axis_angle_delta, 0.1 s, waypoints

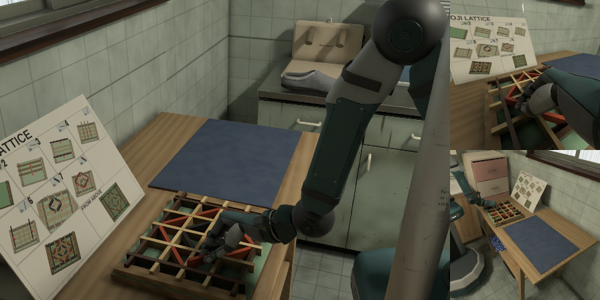R 188 472 54, -29 63 -72, 86 50 9, 0, tips 16 36 124, 17 54 126, 6 42 62. Base. Camera -541 377 662, 89 8 -45, 9 -100 1

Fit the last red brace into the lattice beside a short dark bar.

position: 0.0 0.0 -0.6; rotation: 0.03 0.91 -0.42 0.6; thumb: 0.2 1.0 -0.3; index: 0.1 -1.0 -0.3; middle: 0.0 0.0 0.0
base: -0.1 0.0 0.0
